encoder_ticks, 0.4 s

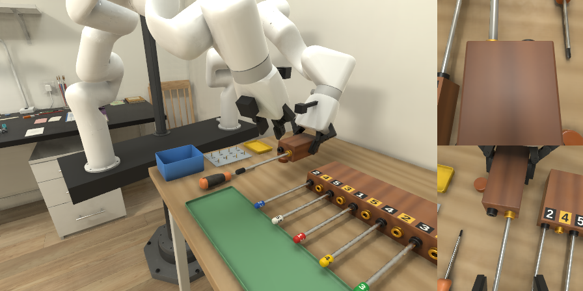R joints 34 31 -26 81 46 73 -98, 638 -57 197, -5 51 -86, 100 9 -1, 38. L joints 30 31 -26 98 50 63 -115, 620 139 90, -4 -51 -86, -100 9 0, 60. Camera 954 -468 371, -72 57 -40, 63 77 -3
2434,2402,1756,2965,2569,2884,931,38,2391,2397,1755,3164,2620,2769,740,60

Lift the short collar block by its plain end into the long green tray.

2434,2402,1756,2965,2569,2884,931,38,2422,2312,1755,3247,2665,2708,816,40
